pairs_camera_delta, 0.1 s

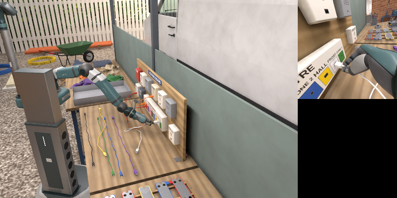R 23 167 1709, 75 40 53, 41 35 -84, 0, tips 13 38 124, 17 53 126, 6 43 71. Base. Camera 964, -4 -91 -40

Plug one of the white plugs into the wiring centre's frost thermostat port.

position x=+13 y=-4 z=+5 rotation rx=+0.1 ry=-0.3 rz=-0.6 grip=+1 thumb thumb_x=+4 thumb_y=+22 thumb_z=-9 index index_x=+4 index_y=-24 index_z=-11 middle middle_x=+0 middle_y=+0 middle_z=-3 | base forward=+0 left=+0 turn_left=+0.0
